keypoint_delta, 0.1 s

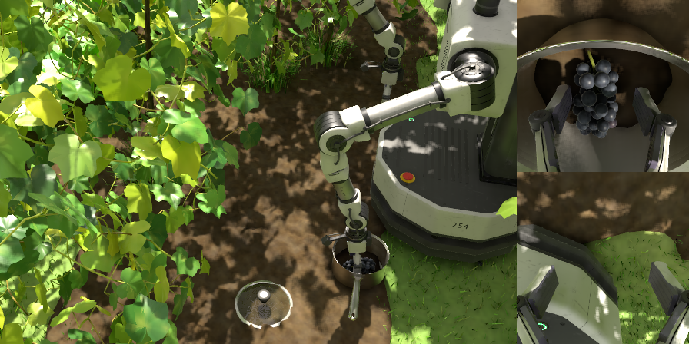R 470 1342 1866, 0 100 -1, 26 1 97, 96. L 314 1560 1279, 9 100 0, -4 0 100, 68. Camera 1603, 0 67 74, 100 0 0

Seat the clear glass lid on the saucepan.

R500500500500500500500500500 L494455498500501500501501500
